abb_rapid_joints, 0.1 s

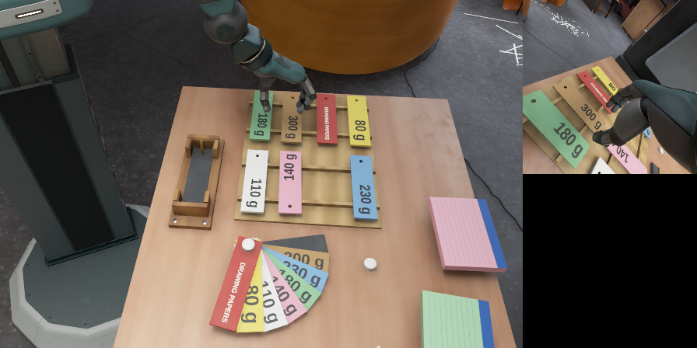R joints -71 60 107 -24 -3, 218 514 912, 3 -2 -100, 28 96 -1, 53, tips 15 13 125, 21 81 125, 5 80 125. Torso joints 840. Base. Camera 903 184 1583, -60 25 -76, 37 93 1
MoveAbsJ [-71.5,60.1,107.3,-23.9,-3.0], vmax, fine, tool0;
g_MoveTo 52.9;
Set_thumb [14.9,12.7,124.6];
Set_index [20.9,80.8,125.2];
Set_middle [4.6,80.4,125.4];
Set_torso [839.6];
Set_base [0.0,0.0,0.0];

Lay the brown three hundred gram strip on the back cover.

MoveAbsJ [-74.3,62.6,98.7,-18.3,-1.2], vmax, fine, tool0;
g_MoveTo 52.7;
Set_thumb [14.9,12.1,123.8];
Set_index [20.9,80.6,125.1];
Set_middle [4.6,80.7,125.2];
